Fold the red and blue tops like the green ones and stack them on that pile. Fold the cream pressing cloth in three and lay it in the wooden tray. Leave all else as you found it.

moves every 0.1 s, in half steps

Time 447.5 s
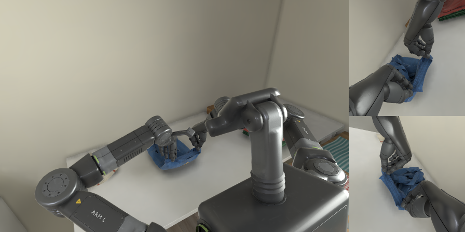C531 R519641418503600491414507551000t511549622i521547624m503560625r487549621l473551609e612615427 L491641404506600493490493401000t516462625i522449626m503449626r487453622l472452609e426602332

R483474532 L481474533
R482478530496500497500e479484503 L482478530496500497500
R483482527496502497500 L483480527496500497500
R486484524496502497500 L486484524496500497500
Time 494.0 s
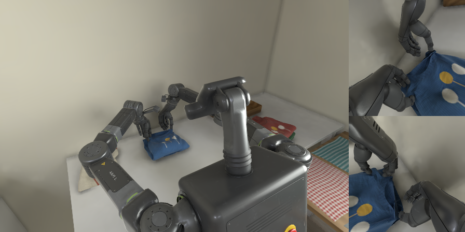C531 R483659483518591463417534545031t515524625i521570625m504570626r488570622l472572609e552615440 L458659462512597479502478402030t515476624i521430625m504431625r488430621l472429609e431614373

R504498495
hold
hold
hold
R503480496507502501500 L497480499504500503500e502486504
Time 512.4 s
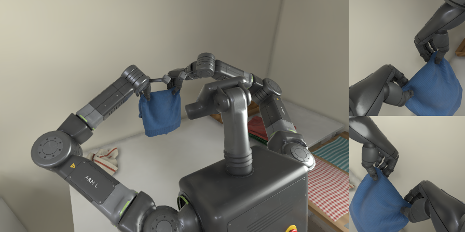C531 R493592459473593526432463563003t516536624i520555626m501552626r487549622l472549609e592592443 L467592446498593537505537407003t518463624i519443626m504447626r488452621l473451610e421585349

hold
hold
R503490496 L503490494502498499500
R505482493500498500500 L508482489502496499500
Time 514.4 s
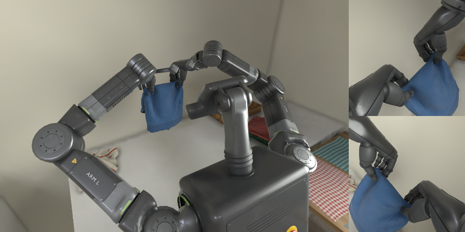C531 R498582457471593523428463559003t516536624i520555626m501552626r487548622l472549609e595589441 L473582441497593537510538408003t518463624i519443626m504447626r488452621l473451610e424579349

B494494457
B491493444
B490491435
B489490429
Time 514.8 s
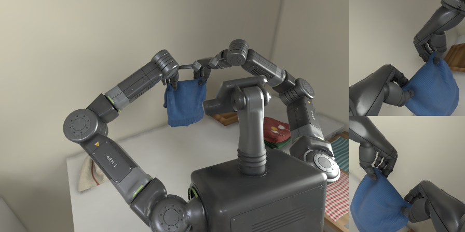C531 R523582461475593527437463569003t516536624i520555626m501552626r487548622l472549609e617589431 L496582449502593537496538407003t518463624i519442626m504447626r488452621l473451610e435578366

B489490426
B488491425
Rm504486493 B489491430
B490492437
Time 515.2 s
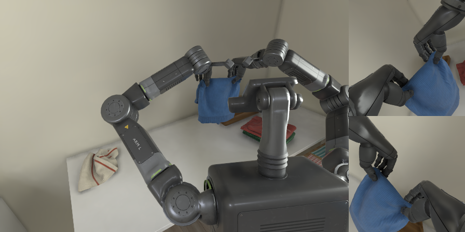C531 R564582459482593532456463582003t515536624i520555626m501553627r487549622l472549609e645589410 L535582454511593536474538411002t519462624i519442626m504447626r488452620l473451610e453578387

B492493445
B493494457
B495496471
B498498485
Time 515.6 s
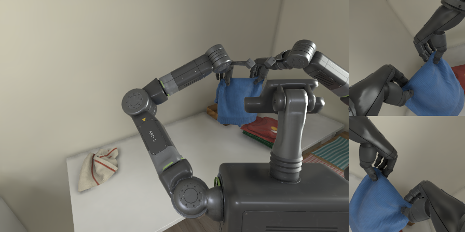C531 R584582455485593534466463586003t515536624i520555626m501553627r487549622l472549609e660589395 L554582453515593534464537415002t519462624i519442626m504447626r488453620l473451610e467579397

Rt505538481
hold
hold
Rm504485493
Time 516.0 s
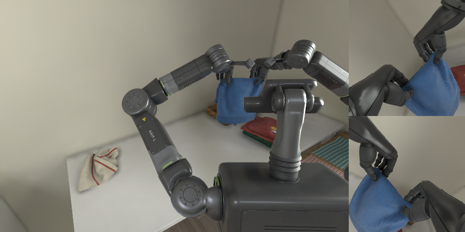C531 R583582456486593534466463586003t515536624i520555626m501553627r487549622l472549609e661589394 L554582454515593534464537415002t519462624i519442626m504447626r488453620l473451610e467579398

hold
hold
hold
hold
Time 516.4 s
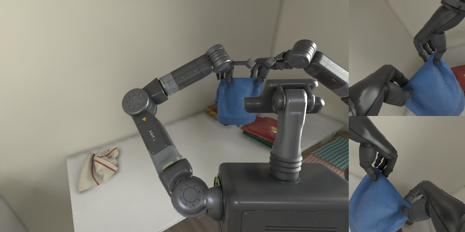C531 R583582455486593534466463586004t518536625i520555626m509553628r487548622l472549609e661589394 L554582453515593534464538415002t519462624i519442626m504447626r488453620l473451610e467578398

hold
hold
hold
hold
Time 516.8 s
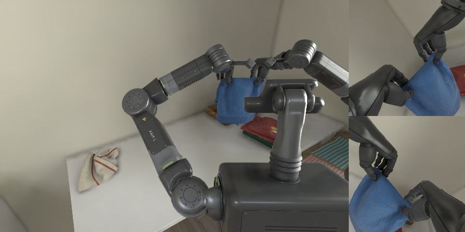C531 R583582455486593534466463586004t518536625i520555626m509553628r487548622l472549609e661589394 L554582453515593534464538415002t519462624i519442626m504447626r488453620l473451610e467579398

hold
hold
hold
hold
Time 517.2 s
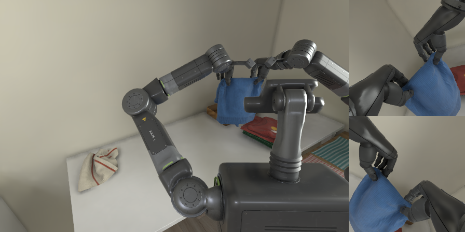C531 R583582455486593534466463586004t518536625i520555626m509553628r487548622l472549609e661589394 L554582453515593534464538415002t519462624i519442626m504447626r488453620l473451610e467579398

hold
hold
hold
hold
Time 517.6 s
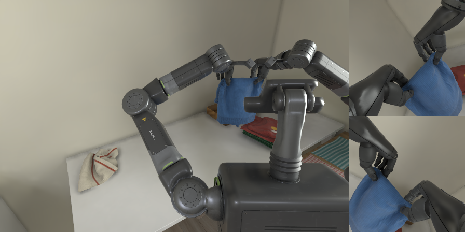C531 R583582455486593534466463586004t518536625i520555626m509553628r487548622l472549609e661589394 L554582453515593534464538415002t519462624i519442626m504447626r488453620l473451610e467578398

hold
hold
hold
hold
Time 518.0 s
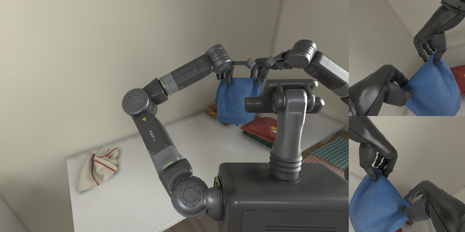C531 R583582455486593534466463586004t518536625i520555626m509553628r487548622l472549609e661589394 L554582453515593534464538415002t519462624i519442626m504447626r488453620l473451610e467578398

hold
hold
hold
hold
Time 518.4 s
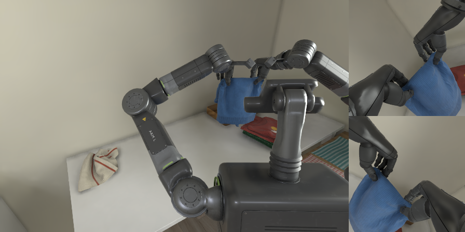C531 R583582455486593534466463586004t518536625i520555626m509553628r487548622l472549609e661589394 L554582453515593534464538415002t519462624i519442626m504447626r488453620l473451610e467578398

hold
hold
hold
hold
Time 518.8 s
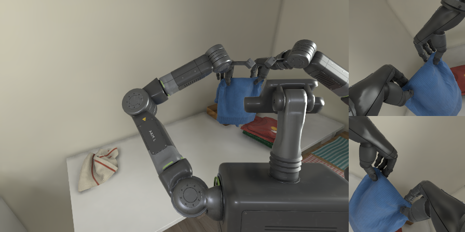C531 R583582455486593534466463586004t518536625i520555626m509553628r487548622l472549609e661589394 L554582453515593534464538415002t519462624i519442626m504447626r488453620l473451610e467578398

hold
hold
hold
hold
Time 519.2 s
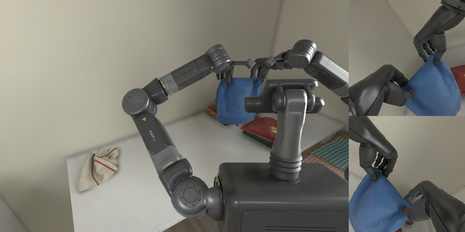C531 R583582455486593534466463586004t518536625i520555626m509553628r487548622l472549609e661589394 L554582453515593534464538415002t519462624i519442626m504447626r488453620l473451610e467578398

hold
hold
hold
hold
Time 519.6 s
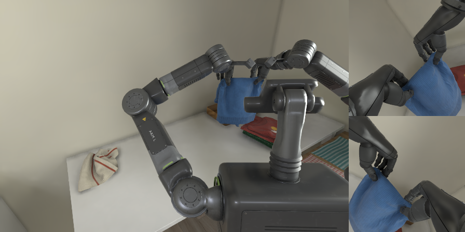C531 R583582455486593534466463586004t518536625i520555626m509553628r487548622l472549609e661589394 L554582453515593534464538415002t519462624i519442626m504447626r488453620l473451610e467578398

hold
hold
hold
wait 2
R507498510500498500500 L508498507500498500500
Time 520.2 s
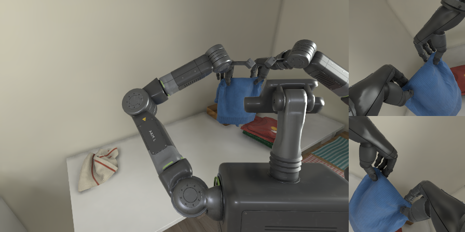C531 R583582455486593534466463586004t518536625i520555626m509553628r487548622l472549609e661589394 L554582453515593534464538415002t519462624i519442626m504447626r488453620l473451610e467578398

R517498523500494500500 L517498518500494500500
R525498534500492500500 L523498526500492500500
R527498538500492500500 L526498527500492500500
R526496540502492499500 L527498529500492500500
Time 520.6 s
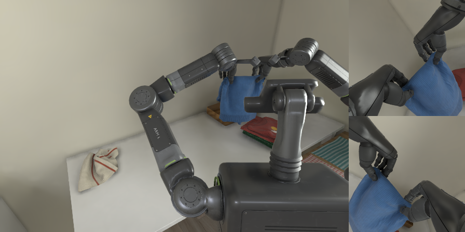C531 R587582461484593533462463585004t518536625i520555626m509553628r487548622l472549609e662591395 L558582458514593535467537413002t519462624i519442626m504447626r488453620l473451610e473577400

R527496542503490501500 L530498529500490500500
R530498547503488501500 L533496532501488502500
R535498552500488500500 L537496535501488502500
R538496557500488500500 L542496536502488499500
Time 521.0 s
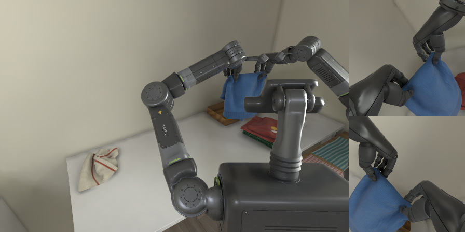C531 R594582472482593532455463581003t518536625i520555626m509553628r487548622l472549609e661594396 L565582466510593536474537411002t519462624i519442626m504447626r488453620l473451610e482576403

R540498560500488500500 L546498539502486499500
R542500564502486499500 L551500539502484499500e579488512
R545500567502484499500 L556502540500482500500e588488507
R552504574502482499500 L565504540502482499500
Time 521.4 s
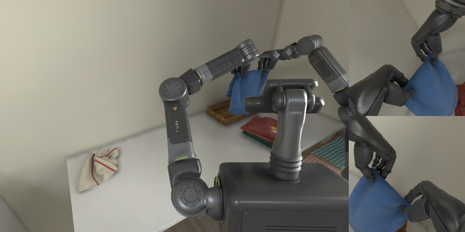C531 R602583485479593530447463576003t518536625i520555626m509553628r487548622l472549609e657595399 L576583474506593536484537408002t519462624i519442626m504447626r488453620l473451610e496573405

R552512579500480500500 L569512540502482499500
R544518569502482499500 L564518534502482499500
R534522554502484499500 L550522525500482500500
R523526533502488499500 L531524515500486500500
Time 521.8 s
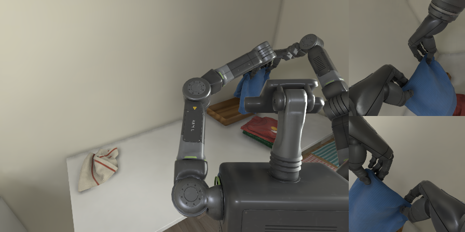C531 R611587498475593527438463569003t518536625i520554626m509553628r487548622l472549609e644591404 L588587481502593537495537407002t518462624i519442626m504447626r488453620l473451610e515575406

R509530516502490499500 L515528506502490499500
R503536505 L503536501502494499500
R498544501 L501544497
R499550498 L496548497e489518513
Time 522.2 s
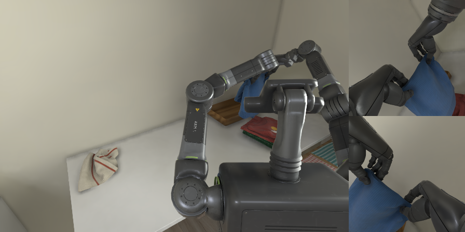C531 R611595500474593527435463566003t519536625i520554626m509553628r487548622l472549609e643595405 L589595482501593537498537407002t518462624i519442626m504447626r488453620l473451610e518578407

R498550496 L496548497e488516511
R495548496e528538496 L495548498e488518511
R496548497 L495548498
R498534496 L496534497
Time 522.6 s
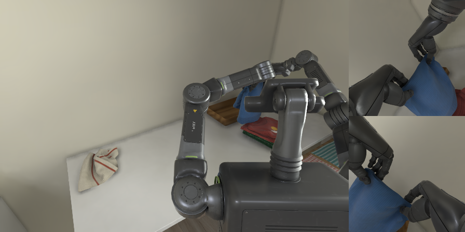C531 R611604500474593527435463567003t519536625i520554626m509553628r487548622l472549609e650603405 L589604482501593538498538407002t518462624i519442626m504447626r488453620l473451610e515581409

R498518496 L496518497
hold
L496496497
hold
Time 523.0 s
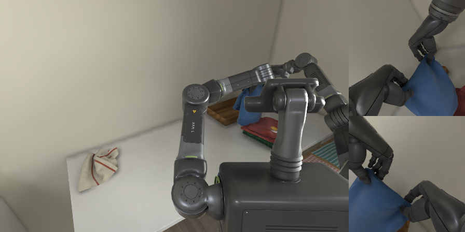C531 R611606500474593527435463567003t519536625i520554626m509553628r487548622l472549609e651605404 L588606482501593537498537407002t518462624i519442626m504447626r488453620l473451610e514582410

hold
hold
hold
R496498497 L496496497
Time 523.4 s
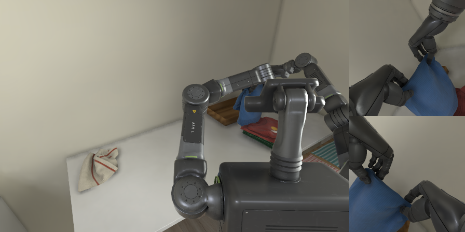C531 R611606500474593527435463567003t519536625i520554626m509553628r487548622l472549609e651605404 L588606482501593537498537407002t518462624i519442626m504447626r488453620l473451610e514582410

hold
hold
hold
R498496496
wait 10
R490498507 L488496507
R482498517 L480496518500498500500
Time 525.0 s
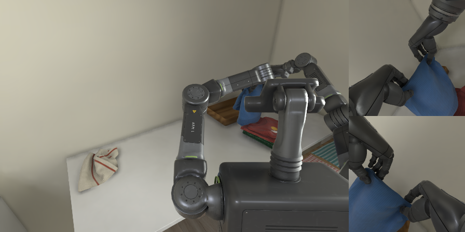C531 R611606501474593527436463567003t519536625i520554626m509553628r487548622l472549609e650605405 L588606482501593537498537407002t518462624i519442626m504447626r488453620l473451610e514582410

R476496522 L474498523
R478496519500500500500 L476500520
R486498512 L484498513
R491502505 L490500507
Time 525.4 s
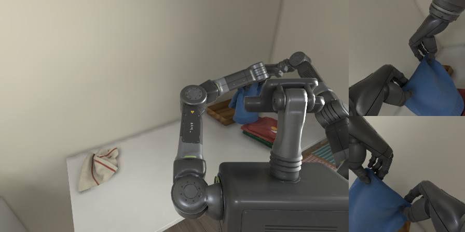C531 R607606505474593526435463567003t519536625i520554626m509553628r487548622l472549609e642601407 L584606487500593537499537407002t518462624i519442626m504447626r488453620l473451610e513583411

R497512499 L496512500
R499524494 L499526494
R503524489 L503524489
R509516484 L508514485
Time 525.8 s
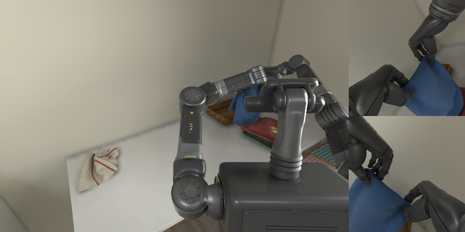C531 R607610505474593527435463567003t519536625i520554626m509553628r487548622l472549609e645605407 L584610487500593537499537407002t518462624i519442626m504447626r488453620l473451610e512585412

R515504474 L516504475
R524502464 L522502465e514492497
R529500457 L530500459
R532504453 L531502456
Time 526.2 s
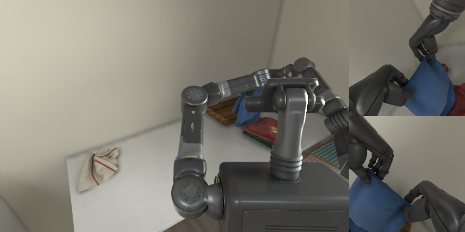C531 R612611499474593527436463567003t519536625i520554626m509553628r487548622l472549609e654609403 L588611481500593538499538407002t518462624i519442626m504447626r488453620l473451610e514584411

R531506456 L531504456
R528508460 L527508458
R525512462501498502500 L526512461
R525518462e544522472 L525518462502500499500
